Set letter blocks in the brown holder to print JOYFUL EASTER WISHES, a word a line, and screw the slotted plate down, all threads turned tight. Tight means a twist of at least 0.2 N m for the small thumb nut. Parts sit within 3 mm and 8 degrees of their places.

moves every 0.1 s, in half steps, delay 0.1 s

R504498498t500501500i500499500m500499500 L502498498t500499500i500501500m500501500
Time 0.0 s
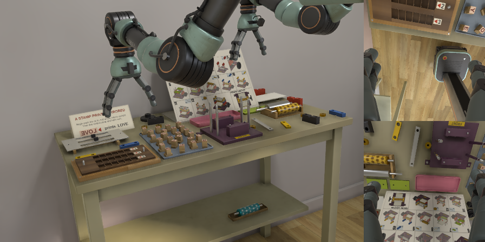C517 R561547601500600500414500448126t500425646i512574647m488574647e605515540 L459567512500600500586500552126t500575645i512426647m488426647e501528447

R508508500502500502500t500509500i500491500m500491500 L506500498500508500500t500491500i500509500m500509500
R514522501508502506500t500512500i500488500m500488500 L510504498500520500500t500488500i500512500m500512500
R530546503519506515500t500511500i500489500m500489500 L518512497500542500500t500489500i500511500m500511500
R554574501531508523500t500508499i500490499m500490499 L526518495500566500500t500491500i500511500m500511500
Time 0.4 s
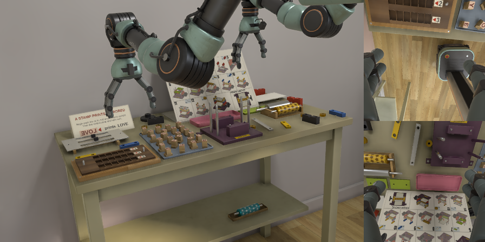C517 R564552602495600507413499450109t500436646i512562647m488562647e609521535 L460569512500600500593500537110t500564646i512437647m488437647e503529447

R576572492539508526500t500507500i500489500m500489500 L532522492500578500500t500493500i500511500m500511500
R585548478543508526500t500506500i500489500m500489500 L530522493500576502500t500494500i500511500m500511500
R587526470545506526500t500506500i500488500m500488500 L528520493500572500500t500494500i500511500m500511500
R586498456549504526500t500507500i500489500m500489500 L528520493500576500500t500494500i500511500m500511500
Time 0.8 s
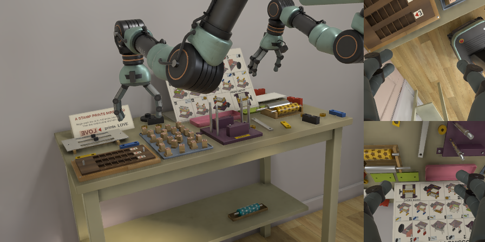C517 R580564599477590538411497454089t500444646i512550647m488550647e631539512 L466574510500600500598500481090t500556646i512449647m488449647e507532444

R583466442551500524500t500507500i500489500m500489500 L528522491500582500500t500493500i500511500m500511500
R575440434547498522500t500508500i500488500m500488500 L532524490500586500500t500492500i500512500m500512500
R559426433541494520500t500509500i500488500m500488500 L533526488500592500500t500491500i500512500m500512500
R541428442533494516500t500509500i500488500m500488500 L535526488500600500500t500491500i500512500m500512500
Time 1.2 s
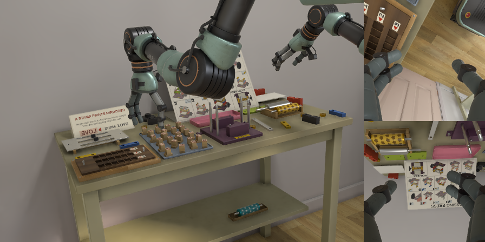C517 R595552586463567565412498452067t500452646i512537647m488537647e656540485 L472579508500600500567500426068t500548646i512463647m488463647e513535442

R524446461521496511500t500509500i500488500m500488500 L537526488500602498500t500491500i500512500m500512500
R511470479510498506500t500509500i500489500m500489500 L535524488498600498500t500491500i500513500m500513500
R504490492t500512500i500494500m500494500 L533524488500600500500t500489500i500513500m500513500
R502498498t500512500i500496500m500496500 L535524488500602500500t500488500i500506500m500506500
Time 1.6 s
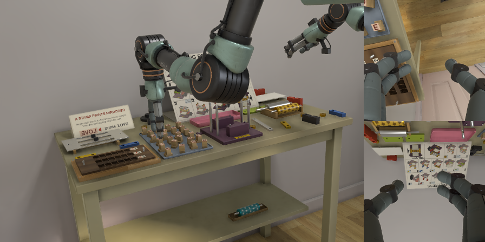C517 R599544581459558570413499450044t500464646i512524647m488524647e663538477 L480585506500600499498499400043t500537646i512477647m488477647e520538438

Rt500512500 L535520484500600500500t500487500i500506500m500506500
Rt500505499i500494499m500494499 L539518484500602498500t500487500
Rt500503500i500499500m500499500 L537518484500600498500t500497499i500504499m500504499
R502498498t500503500 L537518482500600500500t500489496i500510497m500510497
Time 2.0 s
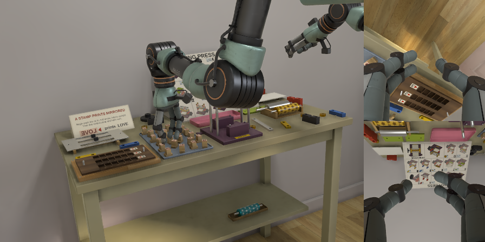C517 R599544581459558570413499450030t500473645i512521646m488521646e663537477 L488590503500600499431500428023t500523646i512482647m488482647e527540435

Rt500503500 L535518482500600500500t500497499i500502499m500502499
L533516482500598500500t500489497i500506498m500506498
L531512484502590498500t500502501i500496501m500496501
L527510487500574498500t500500501i500496501m500496501
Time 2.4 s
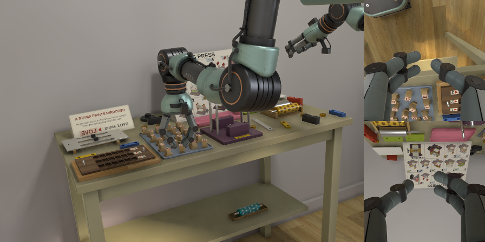C517 R599545581459558570413499450029t500476646i512522647m488522647e663538477 L495593500500600500400500491011t500516643i512488645m488488645e534541431

L520506491500552500500
L512502493500530500500
L504500496t500500501
L500500498500502500500
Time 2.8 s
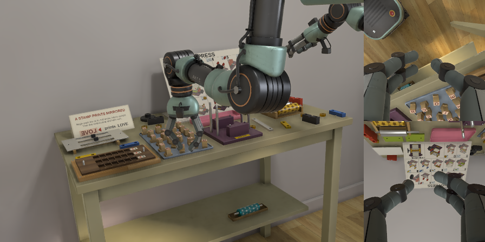C517 R599545581459558570413499450029t500476646i512522647m488522647e663538477 L497595498500600499402501517018t500518645i512483646m488483646e536541430

hold
hold
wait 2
R504498498 L502496498
hold
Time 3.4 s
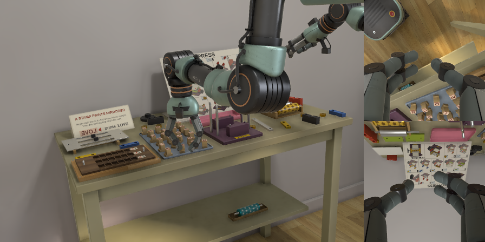C517 R599544581459558570413499450029t500476646i512522647m488522647e663538477 L497595498500600499402501517018t500518646i512483646m488483646e536541430

R502496496
L502498496
R502498498
L502498498
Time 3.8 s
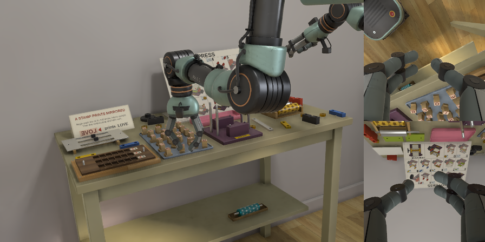C517 R599544581459558570413499450029t500476646i512522647m488522647e663537477 L497594498500600499402501517018t500518646i512483646m488483646e536541429

B504497501
B512492504
B522486507
R500504508500500500500 B531480510
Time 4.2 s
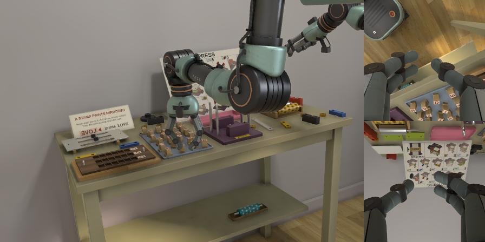C517 R598543584458558570414499449029t500476646i512522647m488522647e663537483 L497594501500600500401500516018t500518646i512483646m488483646e537541434

B539474513
B545470515
B551466516
R502500502 B554464517
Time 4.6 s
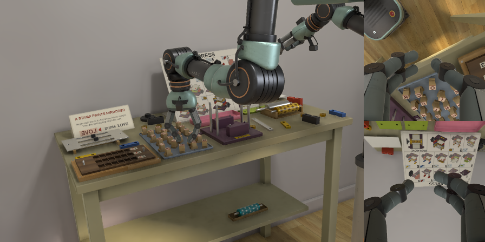C517 R593544608455558568416499446029t500476646i512522647m488522647e662537507 L496594520500600500401500512018t500518646i512483646m488483646e538541454

B556463519
B556464519
B554465518
B551466517
